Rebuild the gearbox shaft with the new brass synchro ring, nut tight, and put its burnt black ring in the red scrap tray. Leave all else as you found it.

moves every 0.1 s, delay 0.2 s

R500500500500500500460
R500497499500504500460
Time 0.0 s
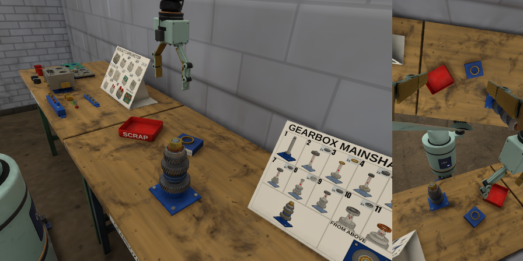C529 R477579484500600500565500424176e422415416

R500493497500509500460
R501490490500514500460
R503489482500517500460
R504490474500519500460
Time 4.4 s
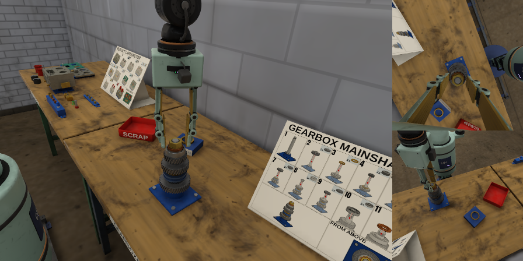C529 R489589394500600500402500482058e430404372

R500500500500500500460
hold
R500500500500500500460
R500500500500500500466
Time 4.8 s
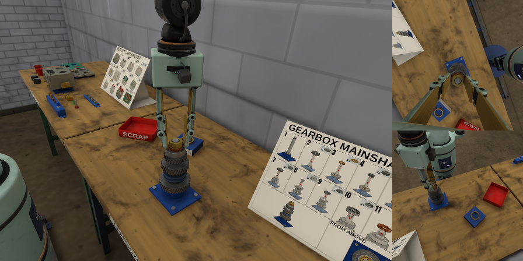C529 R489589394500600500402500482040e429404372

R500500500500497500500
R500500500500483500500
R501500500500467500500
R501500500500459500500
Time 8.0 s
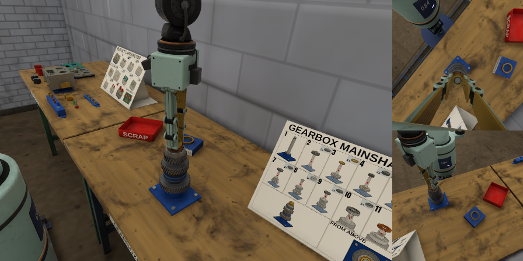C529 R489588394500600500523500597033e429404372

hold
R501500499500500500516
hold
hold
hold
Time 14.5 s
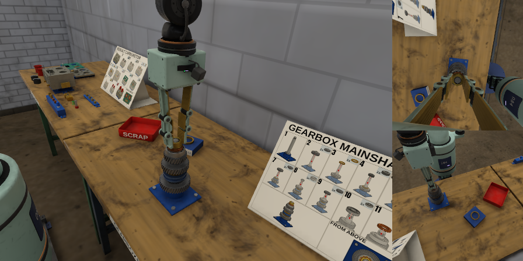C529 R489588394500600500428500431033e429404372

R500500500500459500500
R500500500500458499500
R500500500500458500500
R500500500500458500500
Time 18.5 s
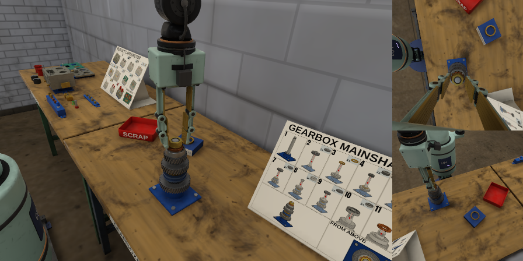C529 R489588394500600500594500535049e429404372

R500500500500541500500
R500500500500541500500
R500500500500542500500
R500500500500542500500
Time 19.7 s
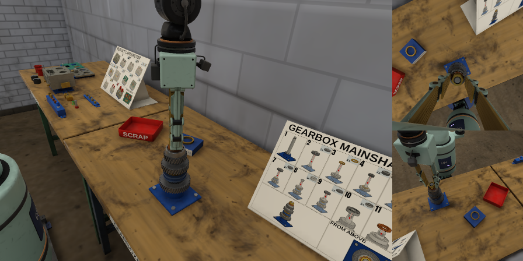C529 R489588394500600500507500400049e429404372

R500500500500542500500
R500500500500541500500
R500500500500541500500
R500500500500542500500
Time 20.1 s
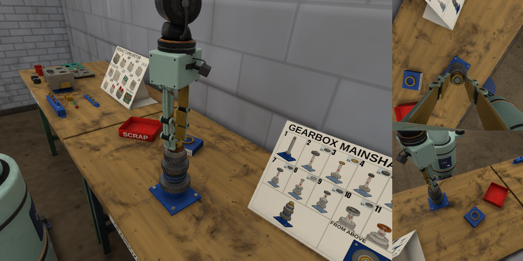C529 R489588394500600500448500415049e429404372

R500500500500542500500
R500500500500542500500
R500500500500542500500
R500500500500542499500
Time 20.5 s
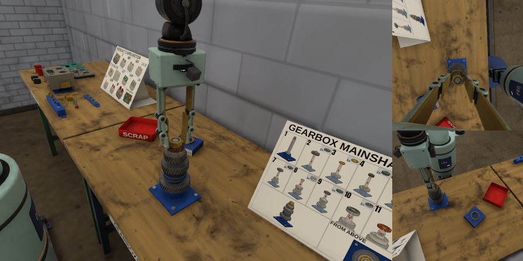C529 R489588394500600500408499460049e429404372

R500500500500541499500
R500500500500541500500
R500500500500542500500
R500500500500539500500
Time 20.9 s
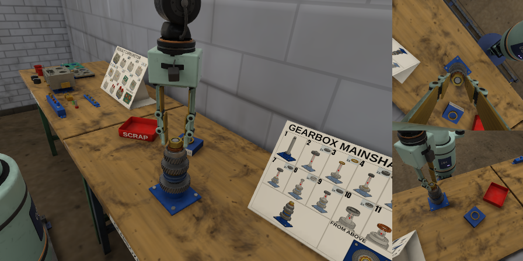C529 R489588394500600500402500521049e429404372

R500500500500524500500
R500500500500509500500
hold
hold
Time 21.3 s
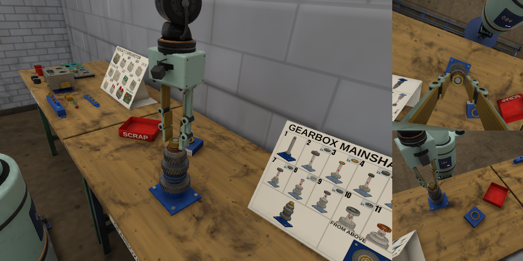C529 R489588394500600500421500562049e429404372

R501500500500499500460
R501500500500499500460
R500500500500500500460
hold
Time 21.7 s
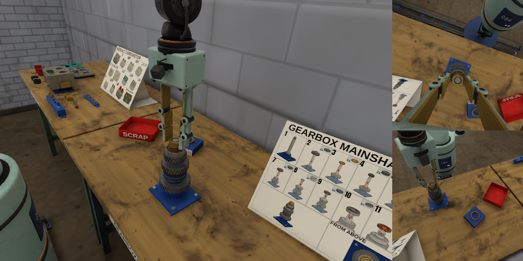C529 R489588394500600500421500562049e429404372

R500500500500500500461
hold
R500500500500497500500
R500500500500483500500
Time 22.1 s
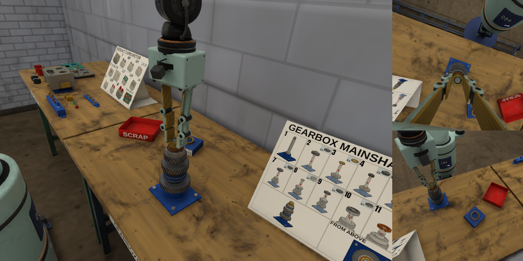C529 R489588394500600500421500562033e429404372

R500500500500467500500
R500500500500459500500
R500500500500458500500
R500500500500458500500
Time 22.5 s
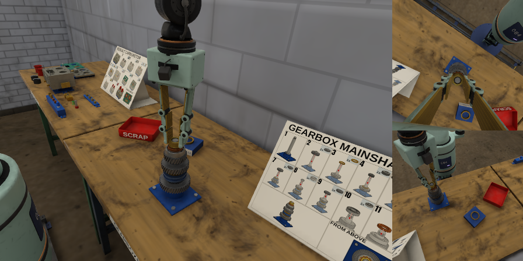C529 R489588394500600500406500533033e429404372

R500500500500458500500
R500500500500458500500
R500500500500459500500
R500500500500458500500
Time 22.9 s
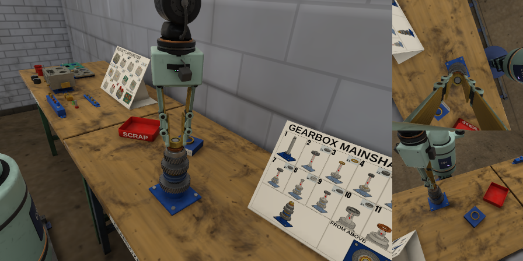C529 R489588394500600500404500472033e428404372

R500500500500458500500
R500500500500458500500
R500500500500458500500
R500500500500458500500
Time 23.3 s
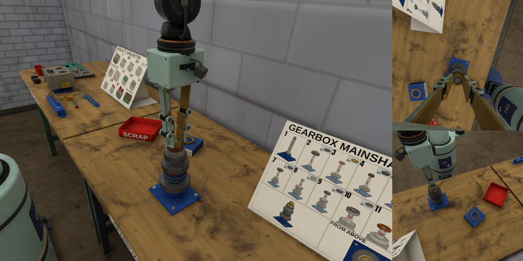C529 R489588394500600500438500422033e428404372

R500500500500458500500
R500500500500458500500
R500500500500458500500
R500500500500459500500
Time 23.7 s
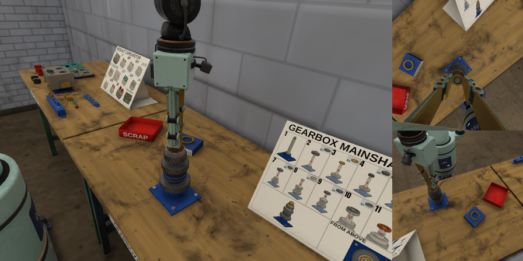C529 R489588394500600500495500400033e428404372

R500500500500458500500
R500500500500458500500
R500500500499458500500
R500500500499458500500
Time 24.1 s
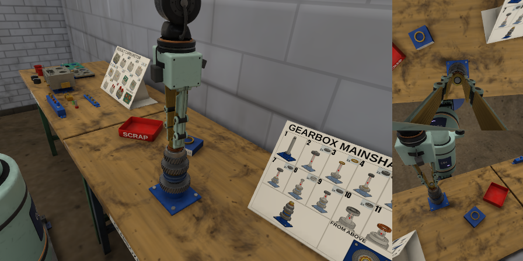C529 R489588394500600500554500416033e428404372

R500500500500458500500
R500500500500458500500
R500500500499459500500
R500500500500459500500
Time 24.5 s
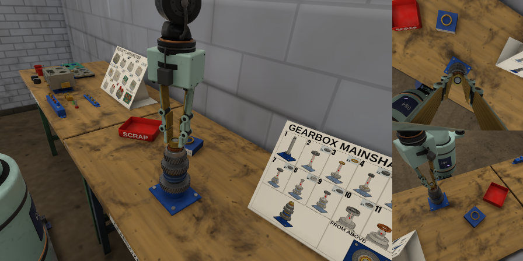C529 R489588394500600500593500463033e428404372

R500500500500458500500
R500500500499458500500
R500500500500458500500
R500500500500458500500
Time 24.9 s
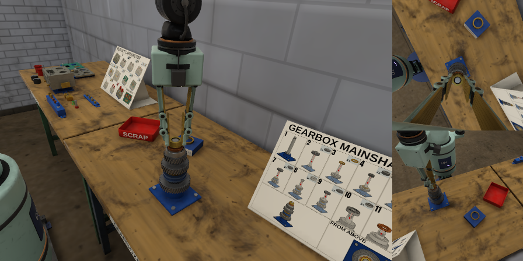C529 R489587394500600500597500523033e429404372

R500500500500458499500
R500500500500458499500
R500500500500458500500
R500500500500458500500
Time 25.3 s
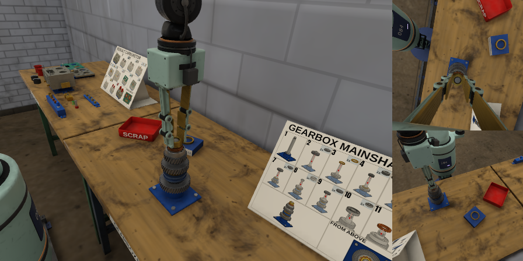C529 R489587394500600500566500575033e428404372

R500500500500463499500
R500500500500479500500
R500500500500493500500
hold
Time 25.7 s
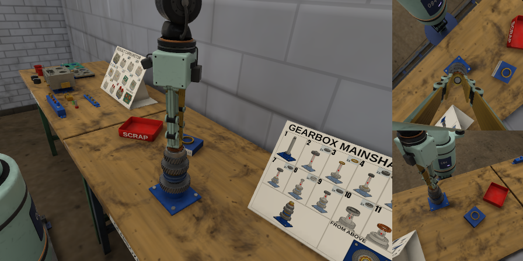C529 R489587394500600500516500599033e428404372

hold
R500500500500500500516
hold
hold
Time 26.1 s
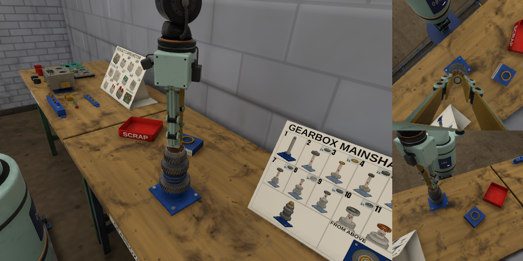C529 R489587394500600500514500599033e428404372

hold
R500500500500506499500
R500500500500521499500
R500500500500535500500
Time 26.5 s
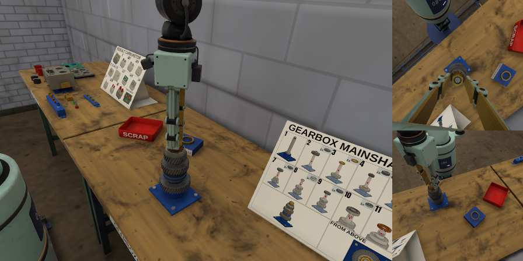C529 R489587394500600500514500599049e429404372

R501500500500541500500
R500500500500542500500
R500500500500542500500
R500500500500542500500
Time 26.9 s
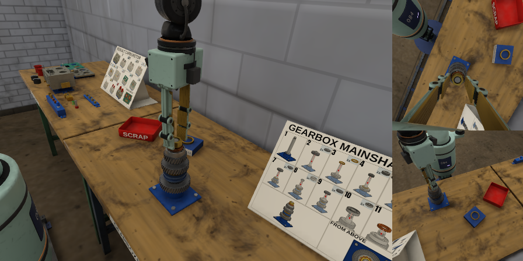C529 R489587394500600500560500580049e428404372

R500500500500542500500
R500500500500542500500
R500500500500542500500
R500500500500541500500
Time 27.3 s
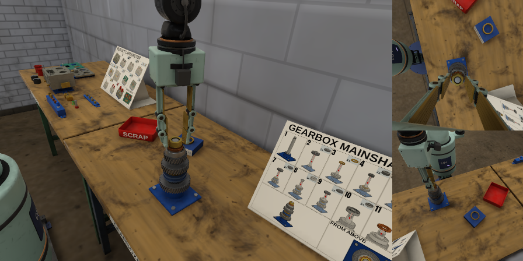C529 R489587394500600500595500530049e428404372

R500500500500541500500
R500500500500542500500
R500500500500542500500
R500500500500542500500
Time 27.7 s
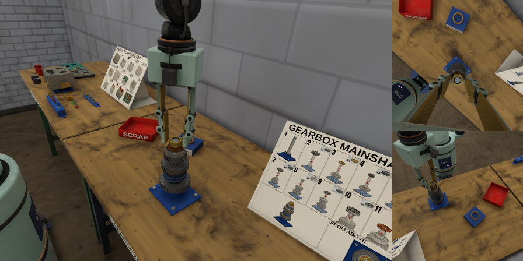C529 R489587394500600500595500469049e428404372

R500500500500542500500
R500500500500541500500
R500500500500541500500
R500500500500542500500
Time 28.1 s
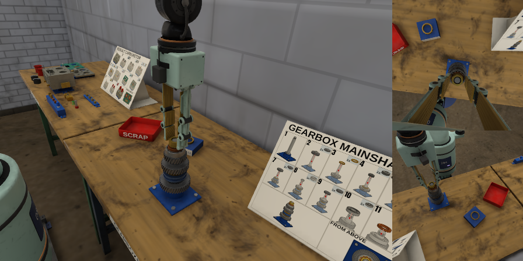C529 R489587394500600500559500419049e428404372

R500500500500542500500
R500500500500542500500
R500500500500541500500
R500500500500541500500
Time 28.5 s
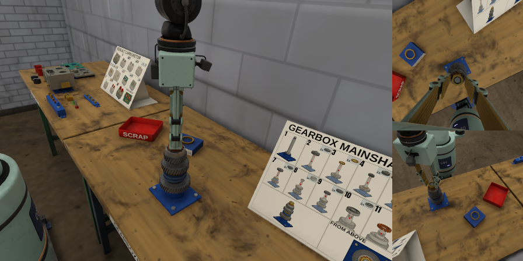C529 R489587394500600500501500400049e428404372

R500500500500542500500
R500500500500542500500
R500500500500542500500
R499500500500542500500
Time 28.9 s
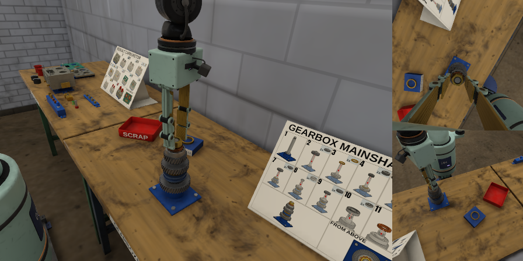C529 R489587394500600500443500418049e428404372

R500500501500542500500
R500500500500542500500
R500500500500542500500
R500500500500541500500
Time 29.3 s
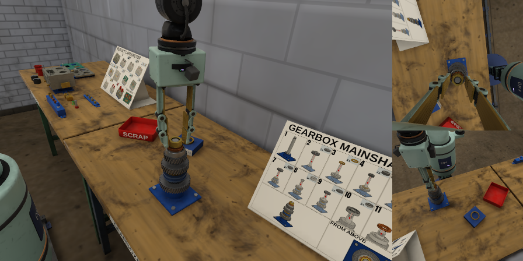C529 R489587394500600500406500466049e428404372

R500500500500541500500
R500500500500542499500
R500500500500542500500
R500500500500534500500
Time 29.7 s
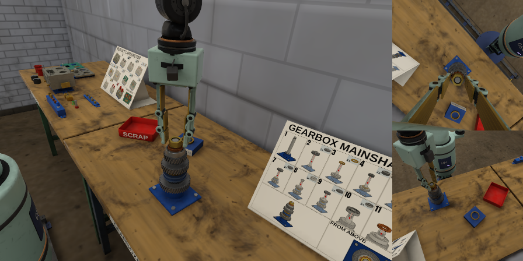C529 R489587394500600500404500527049e428404372

R500500500500518500500
hold
R500500500
hold
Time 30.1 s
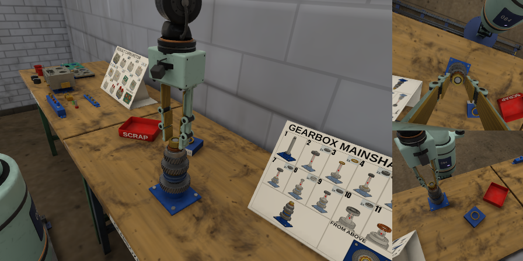C529 R489587394500600500422500562049e428404372

hold
R500500500500500500460
R500500500500500500460
R500500500500500500460
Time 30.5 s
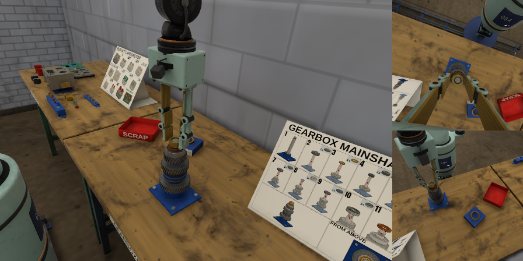C529 R489587394500600500421500562049e428404372

R500500500500500500464
hold
hold
R500500500500498500500
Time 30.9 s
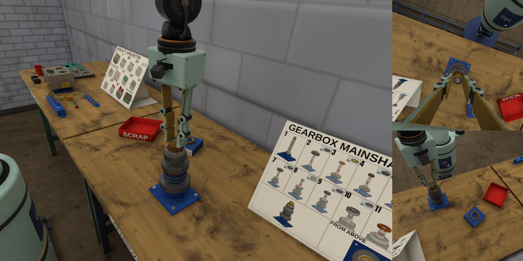C529 R489587394500600500421500562033e428404372

R500500500500484500500
R500500500500468500500
R500500500500460500500
R500500500500458500500
R500500500500458500500
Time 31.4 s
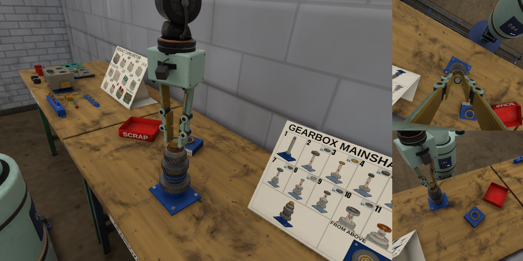C529 R489587394500600500409500542033e428404372

R500500500500458500500
R500500500500458500500
R500500500500458500500
R500500500500459500500
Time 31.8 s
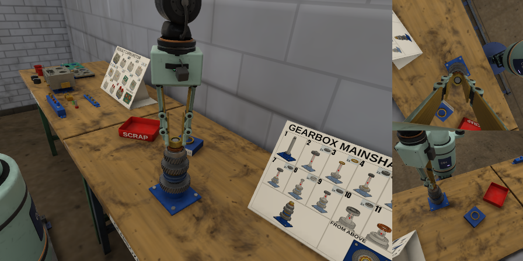C529 R489587394500600500402500481033e428404372

R500500500500458500500
R500500500500458500500
R500500500500458500500
R500500500500458500500
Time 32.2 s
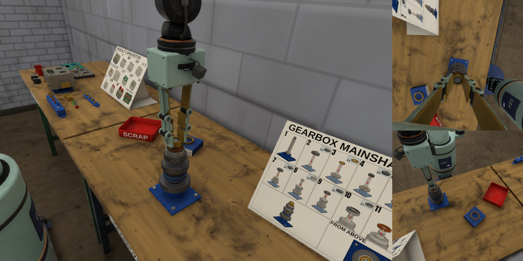C529 R489587394500600500431500428033e428404372

R500500500500458500500
R500500500500459500500
R500500500500458500500
R500500500500458500500
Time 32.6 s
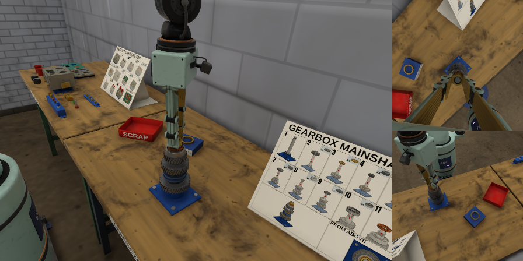C529 R489587394500600500485500401033e428404372

R500500500500458500500
R500500500500458500500
R500500500500458500500
R500500500500459500500
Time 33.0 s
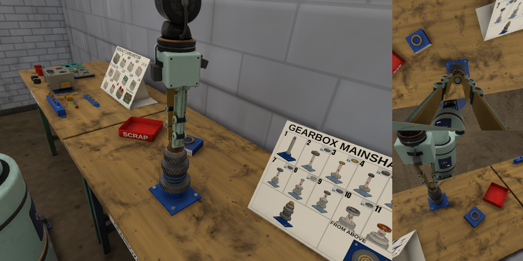C529 R489587394500600500546500411033e428404372

R500500500500459500500
R500500500500458500500
R500500500500458500500
R500500500500458500500
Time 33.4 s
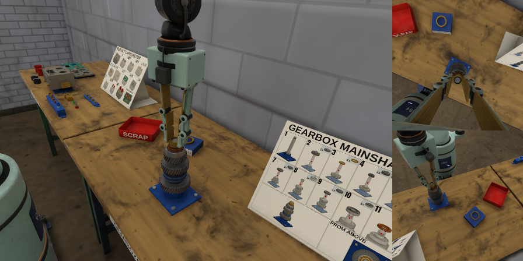C529 R489587394500600500589500453033e428404372

R500500500500458500500
R500500500500458500500
R500500500500458500500
R500500500500458500500
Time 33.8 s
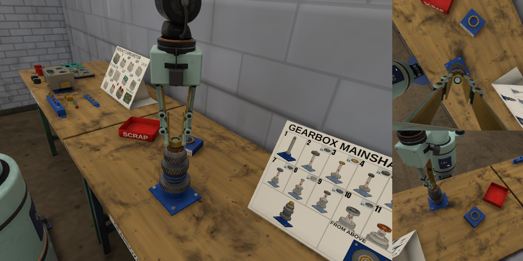C529 R489587394500600500599500514033e428404372

R500500500500458500500
R500500500500458500500
R500500500500458500500
R500500500500459500500
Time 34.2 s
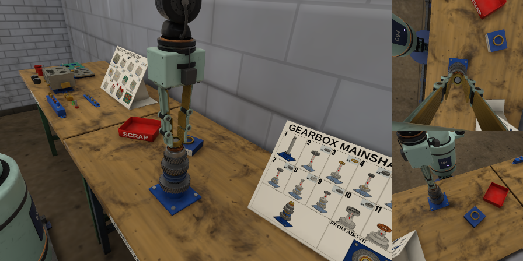C529 R489587394500600500572500569033e428404372

R500500500500462500500
R500500500500477500500
hold
hold
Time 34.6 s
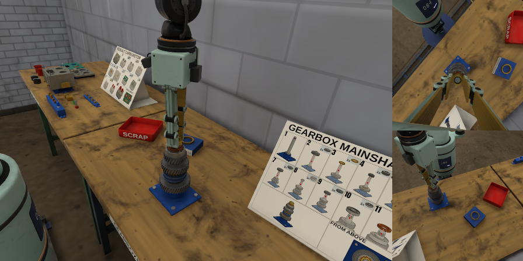C529 R489587394500600500521500598033e428404372

R500500500500500500516
hold
hold
hold
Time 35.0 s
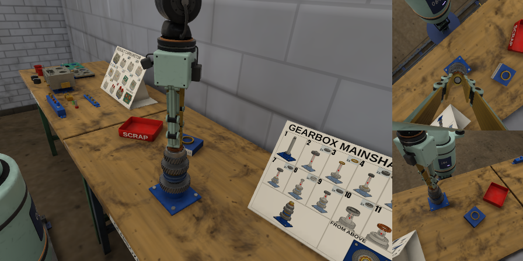C529 R489587394500600500514500599033e428404372

hold
R500500500500511500500
R500500500500528500500
R500500500500539500500
